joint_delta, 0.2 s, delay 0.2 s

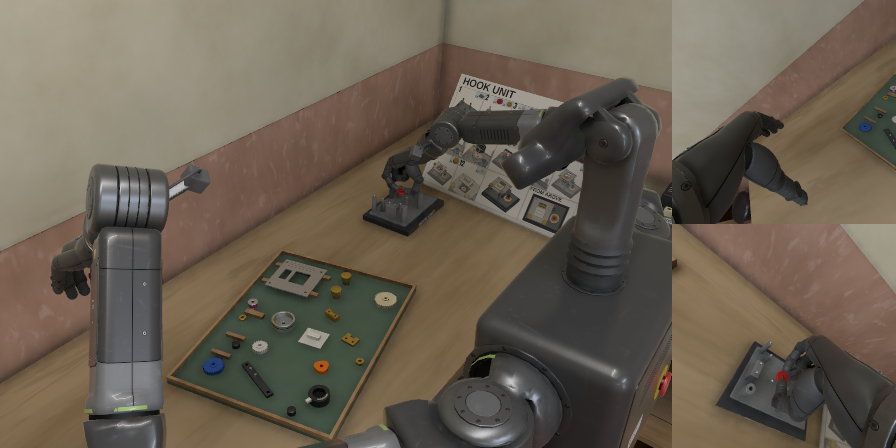R joints 105 65 -116 75 92 -40 12, 579 -477 72, 0 0 -100, 100 0 0, 7, tips 18 31 107, 18 60 108, 6 45 64, -10 42 57, -22 41 52. L joints 89 58 -43 101 72 -104 33, 480 332 326, 0 0 -100, -100 0 0, 96, tips 15 12 123, 21 -106 124, 4 -106 125, -13 -107 122, -28 -104 102. Torso joints 288. Base. Camera -129 634 845, 53 -65 -55, -78 -63 -1

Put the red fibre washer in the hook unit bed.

R490490465488513544497496t500502499i501496498m500500501r500500500l500500500 L502500500500501498500500 B500500500
